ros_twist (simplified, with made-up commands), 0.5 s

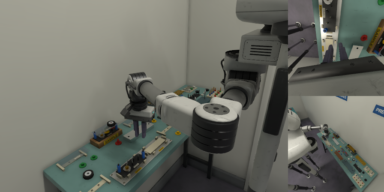R 540 222 894, 0 1 -100, 95 31 1, 19. Base. Camera 85 733 1347, 59 -71 -39, -78 -62 -5

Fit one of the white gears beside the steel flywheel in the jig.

twist: {linear: {x: 0.058, y: -0.210, z: 0.000}, angular: {x: 0.00, y: 0.00, z: 0.54}}
gripper: {position: 0.023}
cmd_vel: {linear: {x: 0.000, y: 0.000}, angular: {z: 0.000}}
